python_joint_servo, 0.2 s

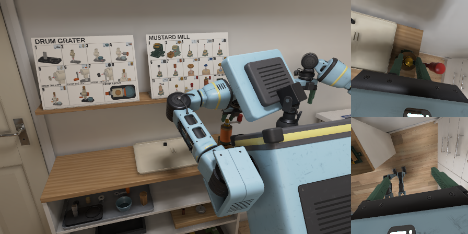R joints 163 58 -95 100 118 -115 47, 437 -334 275, 0 0 -100, 0 -100 0, 110. L joints 146 18 -88 104 84 -91 -94, 523 20 192, 50 0 -86, 0 -100 0, 34. Torso joints 329. Base. Camera -441 551 674, 89 -23 -40, -26 -97 -1
right.servo_j([2.844, 1.007, -1.656, 1.741, 2.058, -2.002, 0.827])
right.gripper.move(0.110)
left.servo_j([2.549, 0.309, -1.544, 1.811, 1.464, -1.589, -1.645])
left.gripper.move(0.034)
torso.move(0.329)
base.move(0.000, 0.000, 0.000)

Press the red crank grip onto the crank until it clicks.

left.servo_j([2.573, 0.311, -1.519, 1.833, 1.494, -1.617, -1.627])
left.gripper.move(0.062)
